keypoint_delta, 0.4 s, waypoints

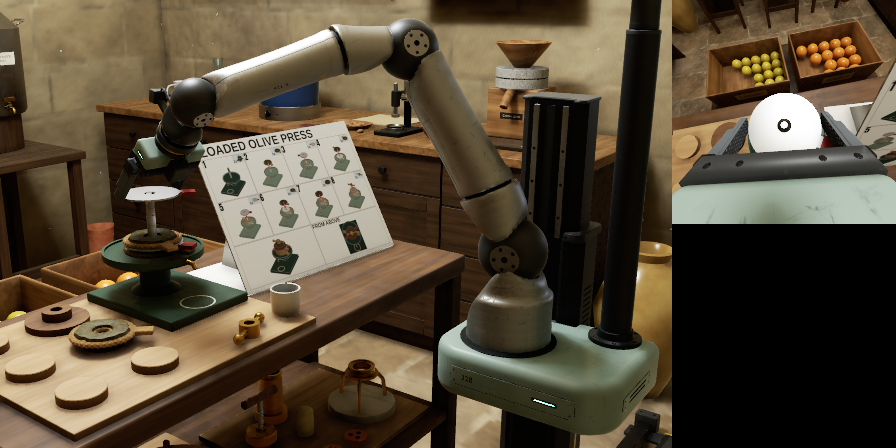R -328 332 1385, -48 73 48, 71 0 70, 104. Base. Camera 548, 0 28 96, 100 1 0

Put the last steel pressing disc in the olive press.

R500548500507500508492499493 B500500500
